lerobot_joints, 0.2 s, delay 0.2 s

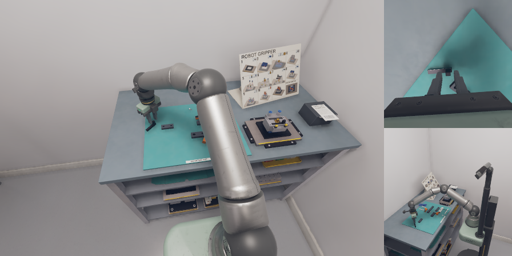R joints -4 53 34 73 -30 64 -4, 626 250 54, 0 0 -100, 71 -71 0, 26. Torso joints 531. Base. Head -9 49. Camera 10 138 660, 65 -10 -75, -15 -99 0
{"j1.pos": -4.1, "j2.pos": 52.5, "j3.pos": 34.1, "j4.pos": 72.5, "j5.pos": -29.9, "j6.pos": 63.5, "j7.pos": -4.0, "grip.pos": 24, "t1.pos": 531.2, "forward.pos": 0.0, "left.pos": 0.0, "turn_left.pos": 0.0, "pan.pos": -8.7, "tilt.pos": 48.7}

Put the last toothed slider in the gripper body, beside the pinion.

{"j1.pos": -4.4, "j2.pos": 53.7, "j3.pos": 33.4, "j4.pos": 73.1, "j5.pos": -30.3, "j6.pos": 61.8, "j7.pos": -3.7, "grip.pos": 24, "t1.pos": 531.2, "forward.pos": 0.0, "left.pos": 0.1, "turn_left.pos": 0.0, "pan.pos": -8.8, "tilt.pos": 48.7}
